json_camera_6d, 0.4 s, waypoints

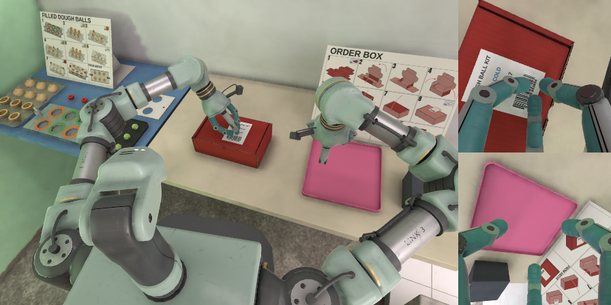R 272 -20 798, 21 36 91, 33 -90 28, 69, tips 0 -43 147, 37 21 147, -37 21 146. L 17 -76 954, 53 68 50, 36 35 -86, 14, tips 0 15 146, 13 -7 147, -13 -7 147. Base. Camera 1593, -8 -65 -76
{"right": {"position": [0.272, -0.020, 0.798], "rotation": [-0.920, -0.240, 0.311, 0.330, -0.901, 0.282], "gripper": 0.069, "thumb": [0.000, -0.043, 0.147], "index": [0.037, 0.021, 0.147], "middle": [-0.037, 0.021, 0.146]}, "left": {"position": [0.017, -0.076, 0.954], "rotation": [0.766, -0.640, 0.059, 0.361, 0.353, -0.863], "gripper": 0.014, "thumb": [0.000, 0.015, 0.146], "index": [0.013, -0.007, 0.147], "middle": [-0.013, -0.007, 0.147]}, "base": [0.000, 0.000, 0.000]}

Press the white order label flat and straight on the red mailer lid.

{"right": {"position": [0.271, -0.020, 0.798], "rotation": [-0.920, -0.239, 0.310, 0.330, -0.901, 0.283], "gripper": 0.070, "thumb": [0.000, -0.043, 0.147], "index": [0.037, 0.021, 0.147], "middle": [-0.037, 0.021, 0.146]}, "left": {"position": [-0.009, -0.106, 0.948], "rotation": [0.766, -0.641, 0.058, 0.361, 0.352, -0.864], "gripper": 0.039, "thumb": [0.000, 0.031, 0.146], "index": [0.027, -0.015, 0.147], "middle": [-0.027, -0.015, 0.147]}, "base": [0.000, 0.000, 0.000]}
